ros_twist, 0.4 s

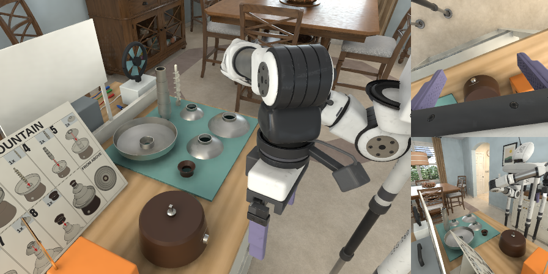R 380 381 299, -9 9 -99, 8 99 8, 110. Base. Camera 351 648 654, 38 -69 -62, -87 -49 0

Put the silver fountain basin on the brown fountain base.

twist: {linear: {x: 0.186, y: -0.108, z: -0.054}, angular: {x: 0.04, y: 0.16, z: -1.05}}
gripper: {position: 0.110}
cmd_vel: {linear: {x: 0.000, y: 0.000}, angular: {z: 0.000}}
